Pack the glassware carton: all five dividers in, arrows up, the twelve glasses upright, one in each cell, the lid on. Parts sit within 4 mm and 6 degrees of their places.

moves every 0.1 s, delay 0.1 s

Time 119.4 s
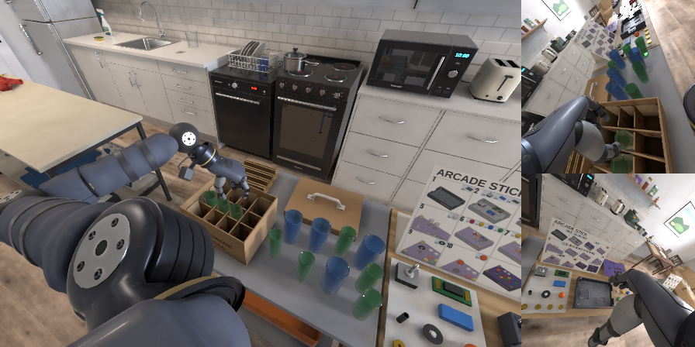C543 R613551242500600500581500559096t515488623i521606624m504606625r487607622l472604602e613537156 L482622356499600500400499499028t515483624i515424625m507456573r490459564l478460559e399578307 E554542

L534500474500518500500e511492526
L533500475500518500500r500501501e514490529
L533500475499518499500r500500501
L533500475500519499500e519477535
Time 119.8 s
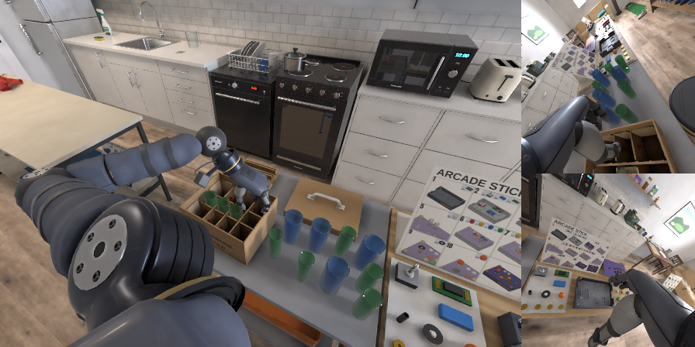C543 R613551242500600500581500559096t515488623i521606624m504606625r487607622l472604602e613537156 L497622345499600500404499526028t515483624i515424625m506456574r490460566l479460559e403575318 E554542

L533500475500519500500e523468539
L534500474500518500500e530467540
L534500474499518499500e536472538
L534500474499518499500e541476537
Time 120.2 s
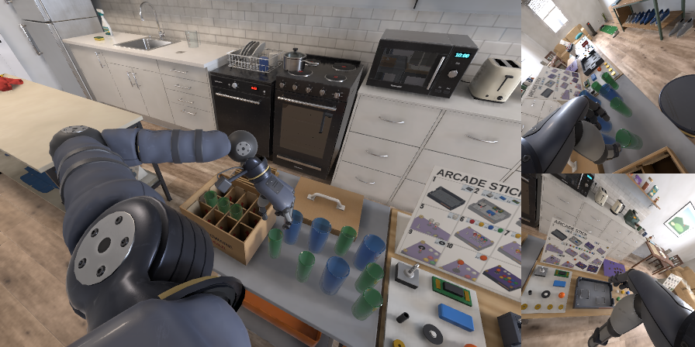C543 R613551242500600500581500559096t515488623i521606624m504606625r487607622l472604602e613537156 L512622334499600500415499552028t515483624i515424625m506456574r490460566l479460559e414563334 E554542

L534499475500518500500e545478533
L533501475500518500500e548483530
L530506476500517499500e548489525
L524512482500513499500e540494517
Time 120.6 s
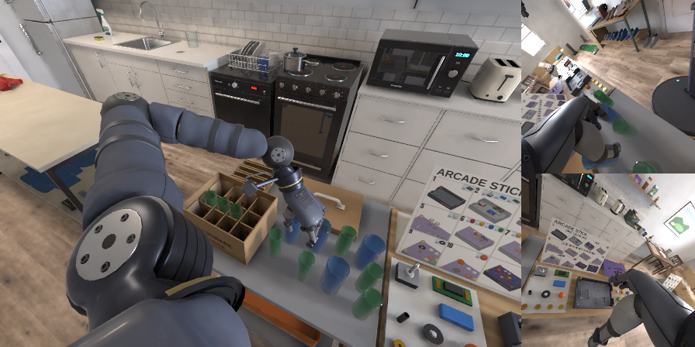C543 R613551242500600500581500559096t515488623i521606624m504606625r487607622l472604602e613537156 L526622323499600500432499573028t515483624i515424625m506456574r490460566l479460559e434553349 E554542

L513519490499507499500l500501500e527498510
L504518496
L500511499
hold
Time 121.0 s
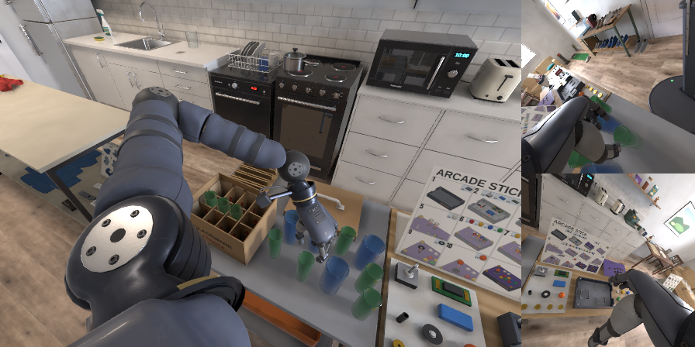C543 R613551242500600500581500559096t515488623i521606624m504606625r487607622l472604602e613537156 L531629319500600499439500579028t515483624i515424625m506456574r490460566l479461560e447553354 E554542

hold
L500500500
hold
hold
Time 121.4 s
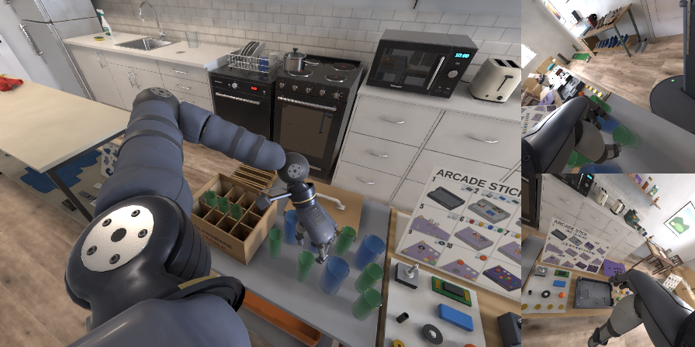C543 R613551242500600500581500559096t515488623i521606624m504606625r487607622l472604602e613537156 L531630319500600500439501579028t515483624i515424625m506456574r490460566l479461560e447553354 E554542

hold
hold
L500500501
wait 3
L499511500t500503500i500497500
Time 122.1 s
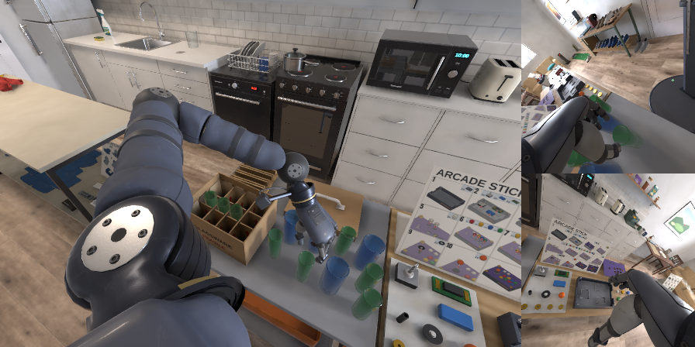C543 R613551242500600500581500559096t515488623i521606624m504606625r487607622l472604602e613537156 L531630320500600500439501579028t515483624i515424625m506456574r490460566l479461560e447553354 E554542

L500521500
L500525501
L500524501501501500500
L500517500
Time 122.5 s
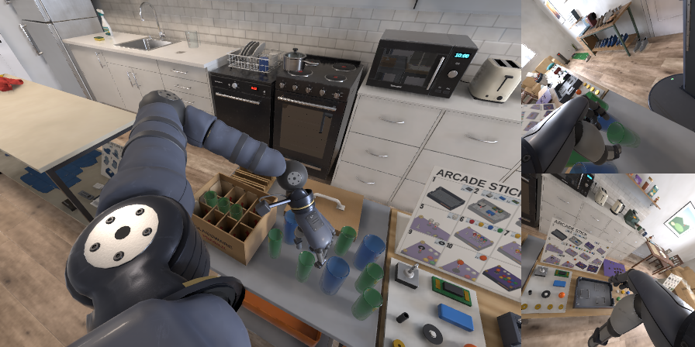C543 R613551242500600500581500559096t515488623i521606624m504606625r487607622l472604602e613537156 L531637320500600499439501579032t515485624i515421625m506456574r490460566l479461560e449555355 E554542

L500508499500500500500e502506500
Le498506499
hold
hold
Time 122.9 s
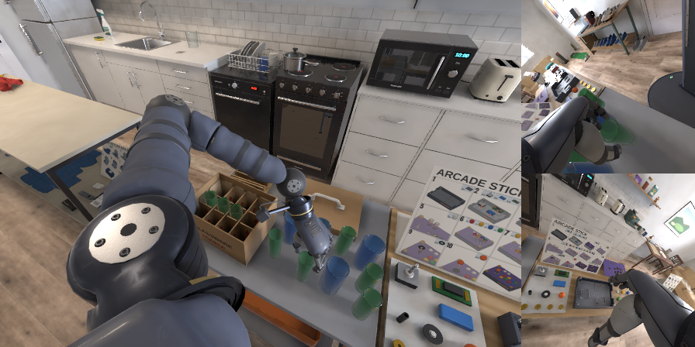C543 R613551242500600500581500559096t515488623i521606624m504606625r487607622l472604602e613537156 L531642320500600500440500580032t515486624i515421625m506456574r490460566l479461560e451557356 E554542

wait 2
L500500500
Lt500494500i500505500
hold
Li500505500
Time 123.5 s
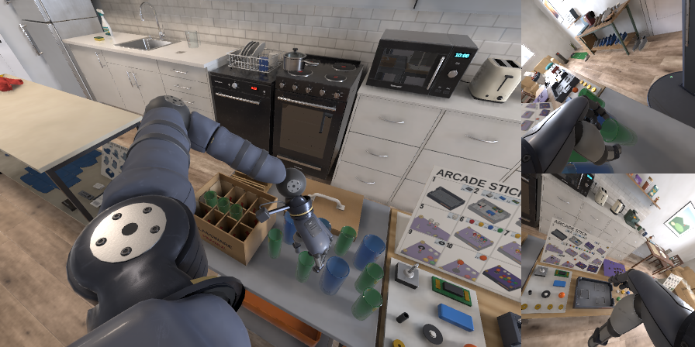C543 R613551242500600500581500559096t515488623i521606624m504606625r487607622l472604602e613537156 L531642320500600500439500580031t515485624i515422625m506456574r490460566l479461560e451557355 E554542

Lt500496500i500505500
Lt500498500i500503500
Lt500493499i501508499m501500498r500500498l500499498
Lt501487498i502513498m501500497r500500497l501500497
Lt501486497i502514497m500500497r500500497l501499497
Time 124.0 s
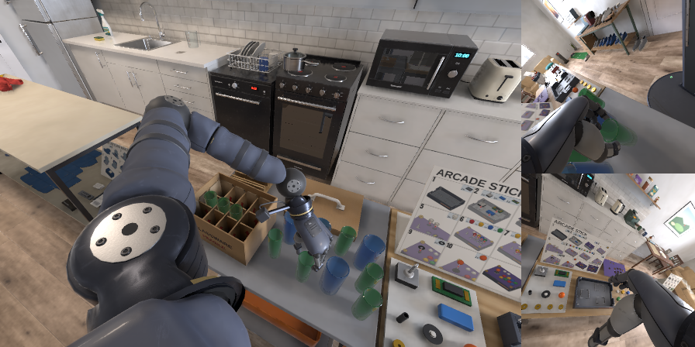C543 R613551242500600500581500559096t515488623i521606624m504606625r487607622l472604602e613537156 L531642320500600500439500580024t515480624i515425625m506456573r490460565l478461558e451557355 E554542

L500494500t501485497i501515497m500500497r500500497l501499497
L500483500m500500497r500500497
L500468500500502500500m500500497r500500497l500500498
L500456499500505500500t501490498i501510498m500500497r500500497l500500498
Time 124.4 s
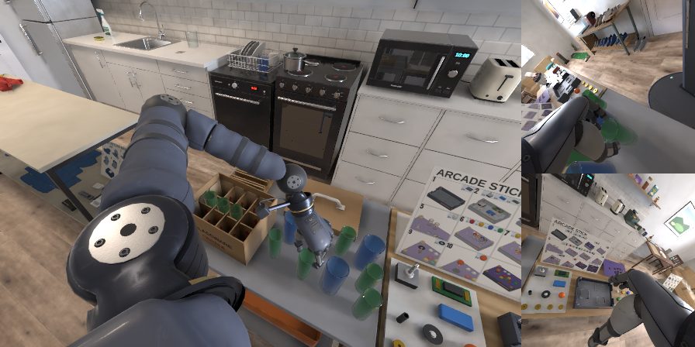C543 R613551242500600500581500559096t515488623i521606624m504606625r487607622l472604602e613537156 L531637320500600500440500580023t515480624i515426625m506456569r490460561l479460555e449557355 E554542

L500450500500508500500t501488498i502512498m500500497l500500498
L499448500500511500500t501486498i502513498m500500497r500499497l500499498e497487498
L496449504500513501500t501485497i502515497m500500497l500499498e498486499
L490450509500515501500e496488498
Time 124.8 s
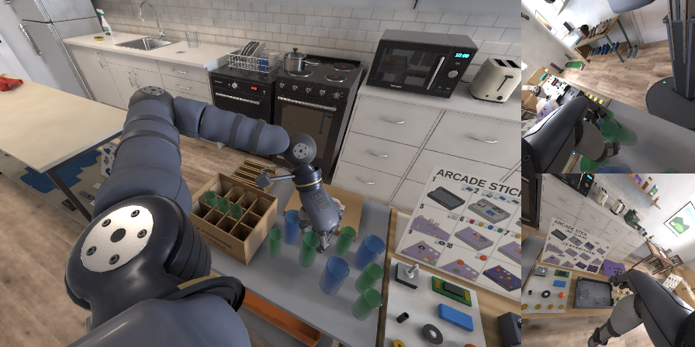C543 R613551242500600500581500559096t515488623i521606624m504606625r487607622l472604602e613537156 L531615320501600500451500587023t515479624i515426625m506456565r490459558l479459552e445552354 E554542

L480458517499516501500m500499498r500499499l500499499
L470470526499516501500
L464483532500515500500
L461493535500513500500r499499499
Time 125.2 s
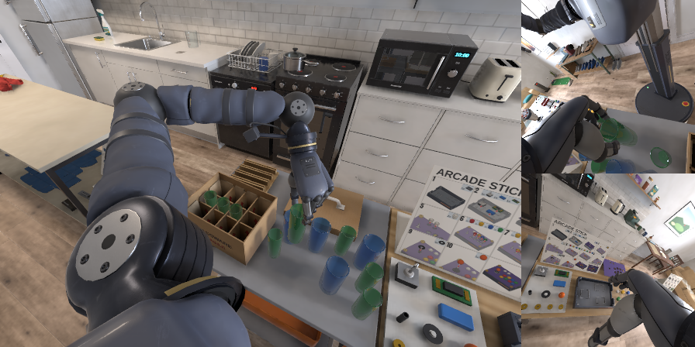C543 R613551242500600500581500559096t515488623i521606624m504606625r487607622l472604602e613537156 L521599329501600500472500596024t515479624i515426625m506455563r490458556l478458551e440549352 E554542

L460499536500512501500
L461501536500512502500
L463501533500512501500
L466501530500510501500
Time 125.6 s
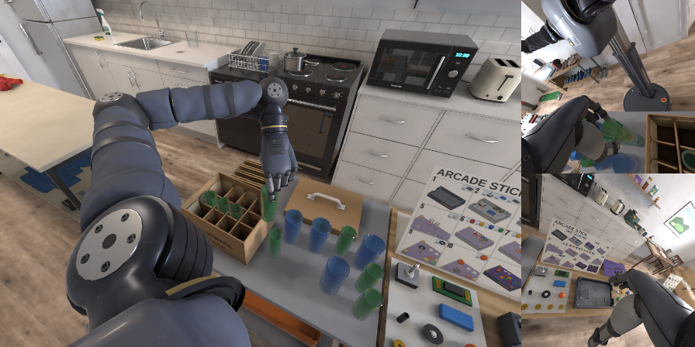C543 R613551242500600500581500559096t515488623i521606624m504606625r487607622l472604602e613537156 L504598344501600500490500600024t515479624i515426625m506455563r490458556l478458551e431553348 E554542

L473505524500508501500
L481512517500506501500
L489517510
L496517504501501501500
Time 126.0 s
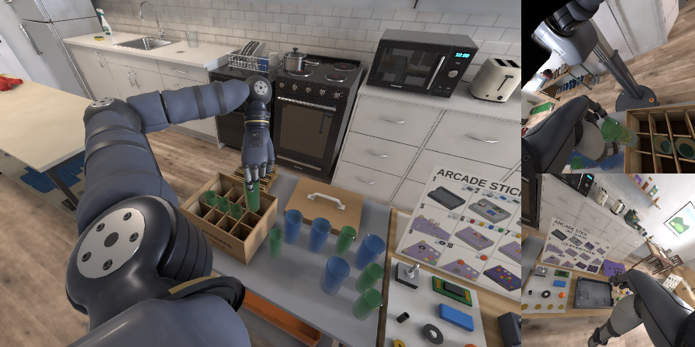C543 R613551242500600500581500559096t515488623i521606624m504606625r487607622l472604602e613537156 L493602353501600500501500600024t515479624i515426625m506455563r490458556l478458551e428554345 E554542

L500512501
L500507499
L500503499
hold
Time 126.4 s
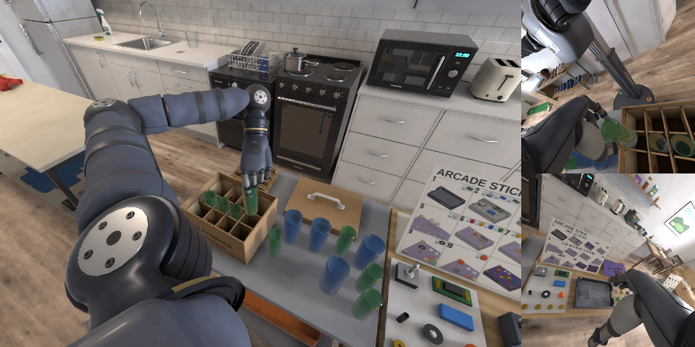C543 R613551242500600500581500559096t515488623i521606624m504606625r487607622l472604602e613537156 L493606353500600500501500600024t515479624i515426625m506455563r490458556l478458551e427555345 E554542

hold
L500509500
L501519501
L500525501
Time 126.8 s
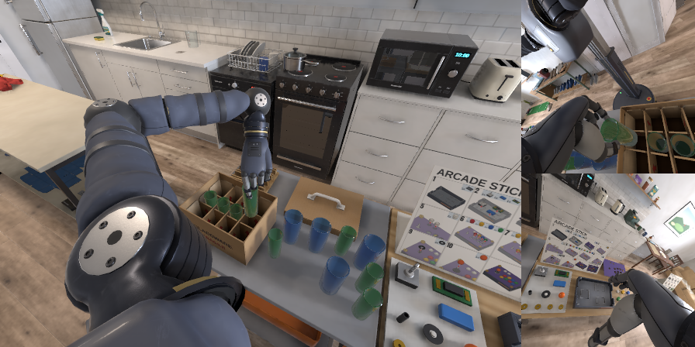C543 R613551242500600500581500559096t515488623i521606624m504606625r487607622l472604602e613537156 L493609353500600500501500600024t515479624i515426625m506455563r490458556l478458551e427555346 E554542

L500526500
L500527500
L500528500
L500531500t502486497r500499500
